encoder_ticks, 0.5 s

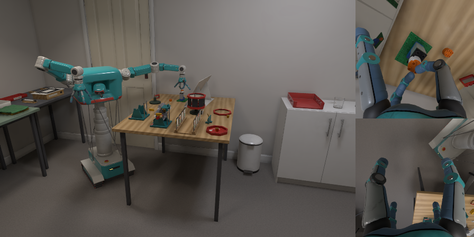R joints 123 69 -110 98 -60 79 134, 475 -278 225, -1 0 -100, 0 100 0, 126, tips 0 -73 123, 72 0 123, 0 72 123, -72 0 123. L joints 46 99 -56 45 -71 87 -112, 316 791 129, 0 0 -100, 32 -95 0, 7, tips 0 10 111, 96 0 109, 0 -10 111, -96 0 108. Torso joints 339. Base. Camera 2324 -721 714, -76 55 -34, 59 81 0
3449,2828,793,3169,1369,2943,3574,126,0,-73,123,72,0,123,0,72,123,-72,0,123,2566,3170,1412,2555,1239,3034,777,7,0,10,111,96,0,109,0,-10,111,-96,0,108,339,0,0,2048

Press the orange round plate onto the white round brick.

3448,2826,793,3168,1370,2943,3575,126,0,-73,123,72,0,123,0,72,123,-72,0,123,2542,3159,1408,2557,1252,3007,777,6,0,10,112,96,0,109,0,-10,112,-96,0,109,339,0,0,2048
